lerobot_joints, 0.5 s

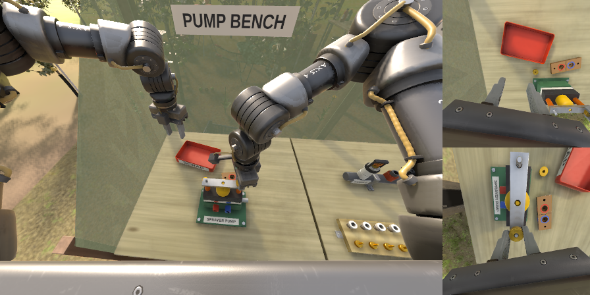R joints 112 6 -108 130 -65 7 112, 357 -64 193, 0 0 -100, 98 18 0, 27. L joints 117 21 -115 101 -71 22 149, 526 171 258, 0 0 -100, -33 -94 0, 46. Torso joints 777. Base. Head 0 50. Camera 127 1 649, 64 0 -77, 0 -100 0
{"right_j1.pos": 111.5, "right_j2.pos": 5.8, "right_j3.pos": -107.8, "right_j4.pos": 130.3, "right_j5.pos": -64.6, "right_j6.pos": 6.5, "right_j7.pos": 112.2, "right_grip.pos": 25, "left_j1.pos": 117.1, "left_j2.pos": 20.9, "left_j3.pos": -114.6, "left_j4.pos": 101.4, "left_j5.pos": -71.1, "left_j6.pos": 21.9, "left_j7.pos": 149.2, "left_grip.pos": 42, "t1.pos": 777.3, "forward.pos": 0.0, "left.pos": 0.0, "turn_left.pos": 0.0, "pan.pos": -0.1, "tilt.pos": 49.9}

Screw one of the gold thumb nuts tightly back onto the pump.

{"right_j1.pos": 111.1, "right_j2.pos": 5.9, "right_j3.pos": -107.3, "right_j4.pos": 130.3, "right_j5.pos": -65.4, "right_j6.pos": 6.6, "right_j7.pos": 165.7, "right_grip.pos": 0, "left_j1.pos": 117.0, "left_j2.pos": 20.8, "left_j3.pos": -114.6, "left_j4.pos": 101.3, "left_j5.pos": -71.1, "left_j6.pos": 21.9, "left_j7.pos": 149.2, "left_grip.pos": 42, "t1.pos": 777.6, "forward.pos": 0.2, "left.pos": 0.0, "turn_left.pos": 0.0, "pan.pos": -0.1, "tilt.pos": 49.9}
